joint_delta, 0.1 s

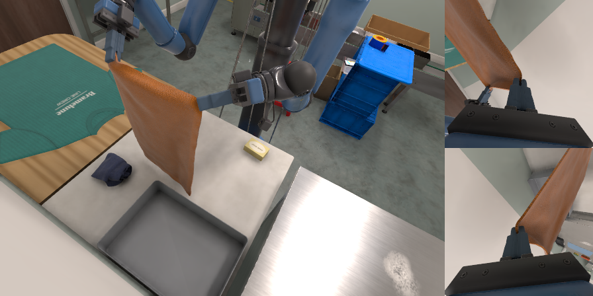R joints 14 24 126 38 -97 -70, 610 -211 456, 75 44 -49, -65 37 -66, 3. L joints -2 16 122 45 -71 -69, 612 52 456, 70 -68 -20, 63 45 64, 3. Torso joints 762. Base. Camera 932 242 800, -56 -22 -80, -50 86 11

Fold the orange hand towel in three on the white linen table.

R500501500500499499497 L500500500500499500498 B500500500
